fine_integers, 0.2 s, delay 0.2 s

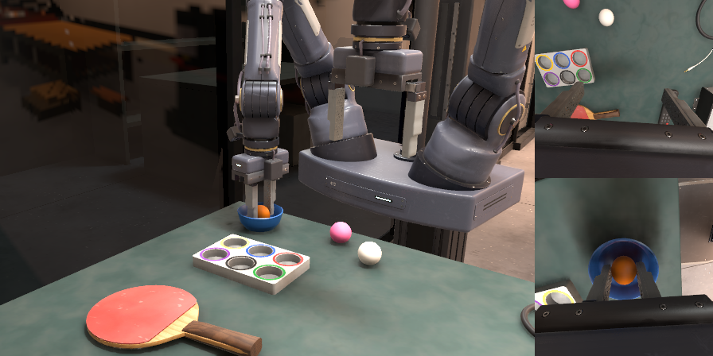R 414 -70 33, 0 0 -100, -100 0 0, 34. L 493 232 248, 0 0 -100, 0 100 0, 110. Camera 1083 635 418, -66 -68 -31, -72 70 1
41430,-7030,3269,-22205,22175,1,3393,49303,23206,24846,1,-31397,9,11000

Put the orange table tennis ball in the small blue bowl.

41420,-7112,3259,-22203,22173,-2,4493,49321,23196,24841,1,-31406,2,11000
